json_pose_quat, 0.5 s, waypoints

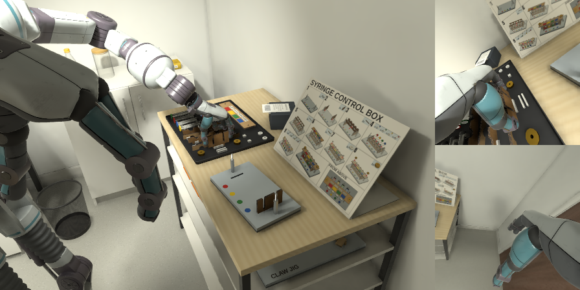R 591 -364 534, 0 0 -100, 100 0 0, 119, tips 21 -14 152, 30 130 154, 6 130 155. L 562 505 47, 0 0 -100, -85 -52 0, 55, tips 21 -7 153, 22 -110 155, 9 -54 86. Base. Camera 769 -581 729, -16 82 -54, 99 15 -7
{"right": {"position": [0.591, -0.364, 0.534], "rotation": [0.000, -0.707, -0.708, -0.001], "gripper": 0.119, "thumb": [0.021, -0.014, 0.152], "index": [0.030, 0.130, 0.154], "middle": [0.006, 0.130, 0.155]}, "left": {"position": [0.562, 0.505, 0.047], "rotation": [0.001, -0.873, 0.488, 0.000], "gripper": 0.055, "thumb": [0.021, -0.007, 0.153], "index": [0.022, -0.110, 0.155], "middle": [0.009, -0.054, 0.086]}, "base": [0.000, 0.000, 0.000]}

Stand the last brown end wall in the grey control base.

{"left": {"position": [0.562, 0.504, 0.061], "gripper": 0.040, "thumb": [0.023, -0.041, 0.150], "index": [0.025, -0.077, 0.152], "middle": [0.009, -0.054, 0.081]}}
